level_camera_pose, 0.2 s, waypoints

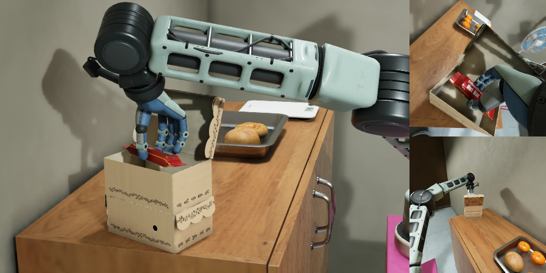R -89 316 1048, -13 99 -4, 58 11 80, 29, tips 12 17 105, 18 59 105, 4 59 105, -11 57 103, -24 56 92. Camera 462, 0 27 96, 100 1 0
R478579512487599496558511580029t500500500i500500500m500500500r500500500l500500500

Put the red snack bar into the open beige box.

R478584512484599497557511582015t500513497i499493499m500499500r500497500l501501500
